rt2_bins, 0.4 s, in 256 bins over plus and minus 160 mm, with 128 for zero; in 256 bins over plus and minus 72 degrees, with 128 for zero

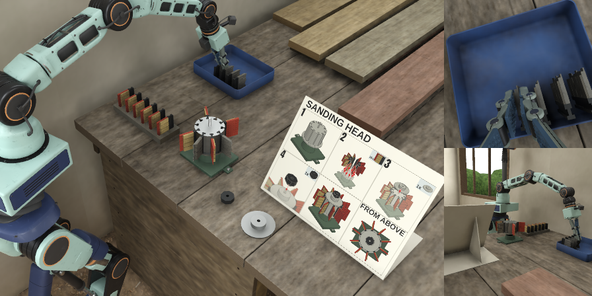R 802 -168 67, 36 -8 -93, -28 -96 -2, 8. Base. Camera -578 -928 1105, 65 35 -68, 50 -87 3

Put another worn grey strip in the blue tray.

0 128 128 130 128 128 128 213 128 128 128
